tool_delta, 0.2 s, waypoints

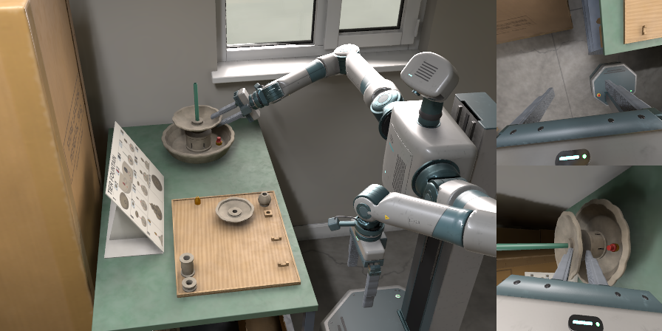R -123 1181 1974, -86 51 5, 51 86 -3, 31. L 289 1087 1018, 0 100 0, -12 0 99, 128. Base. Camera 1321, 0 58 82, 100 0 0

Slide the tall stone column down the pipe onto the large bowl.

R501501485 L500500500500500500500 B500500500
